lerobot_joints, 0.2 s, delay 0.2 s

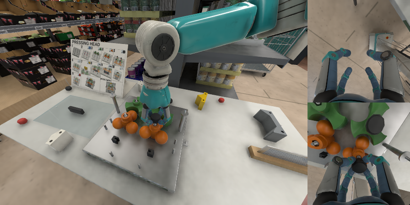R joints 58 39 -78 112 64 -82 -117, 346 -131 962, -1 0 -100, -93 -36 1, 27, tips 0 -19 123, 21 0 122, 0 22 122, -20 0 123. L joints 21 96 -49 132 -106 63 0, 272 421 1014, 1 0 -100, 67 -74 1, 54, tips 0 34 123, 33 0 123, 0 -34 123, -33 0 123. Torso joints 621. Base. Head -25 42. Camera 152 -35 1222, 67 -31 -67, -42 -91 0
{"right_j1.pos": 58.0, "right_j2.pos": 39.1, "right_j3.pos": -78.2, "right_j4.pos": 111.9, "right_j5.pos": 64.2, "right_j6.pos": -82.3, "right_j7.pos": -116.9, "right_grip.pos": 22, "right_thumb_x.pos": 0.0, "right_thumb_y.pos": -18.9, "right_thumb_z.pos": 122.6, "right_index_x.pos": 20.8, "right_index_y.pos": 0.0, "right_index_z.pos": 122.5, "right_middle_x.pos": 0.0, "right_middle_y.pos": 21.9, "right_middle_z.pos": 122.4, "right_ring_x.pos": -20.1, "right_ring_y.pos": 0.0, "right_ring_z.pos": 122.9, "left_j1.pos": 21.0, "left_j2.pos": 95.7, "left_j3.pos": -49.4, "left_j4.pos": 131.6, "left_j5.pos": -105.8, "left_j6.pos": 63.4, "left_j7.pos": 0.1, "left_grip.pos": 43, "left_thumb_x.pos": 0.0, "left_thumb_y.pos": 33.8, "left_thumb_z.pos": 122.9, "left_index_x.pos": 33.3, "left_index_y.pos": 0.0, "left_index_z.pos": 123.0, "left_middle_x.pos": 0.0, "left_middle_y.pos": -33.6, "left_middle_z.pos": 123.1, "left_ring_x.pos": -33.2, "left_ring_y.pos": 0.0, "left_ring_z.pos": 123.0, "t1.pos": 620.9, "forward.pos": 0.0, "left.pos": 0.0, "turn_left.pos": 0.0, "pan.pos": -25.0, "tilt.pos": 41.9}

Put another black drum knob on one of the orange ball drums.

{"right_j1.pos": 57.6, "right_j2.pos": 38.6, "right_j3.pos": -78.5, "right_j4.pos": 110.8, "right_j5.pos": 63.7, "right_j6.pos": -81.6, "right_j7.pos": -117.3, "right_grip.pos": 10, "right_thumb_x.pos": 0.0, "right_thumb_y.pos": -2.9, "right_thumb_z.pos": 114.6, "right_index_x.pos": -2.2, "right_index_y.pos": 1.0, "right_index_z.pos": 110.5, "right_middle_x.pos": 1.0, "right_middle_y.pos": -1.0, "right_middle_z.pos": 110.4, "right_ring_x.pos": 3.9, "right_ring_y.pos": 1.0, "right_ring_z.pos": 109.9, "left_j1.pos": 21.0, "left_j2.pos": 95.7, "left_j3.pos": -49.4, "left_j4.pos": 131.5, "left_j5.pos": -105.8, "left_j6.pos": 63.4, "left_j7.pos": 0.0, "left_grip.pos": 43, "left_thumb_x.pos": 0.0, "left_thumb_y.pos": 33.1, "left_thumb_z.pos": 123.0, "left_index_x.pos": 33.3, "left_index_y.pos": 0.0, "left_index_z.pos": 123.0, "left_middle_x.pos": 0.0, "left_middle_y.pos": -33.1, "left_middle_z.pos": 123.2, "left_ring_x.pos": -33.1, "left_ring_y.pos": 0.0, "left_ring_z.pos": 123.2, "t1.pos": 620.9, "forward.pos": 0.0, "left.pos": 0.0, "turn_left.pos": 0.0, "pan.pos": -24.9, "tilt.pos": 41.9}
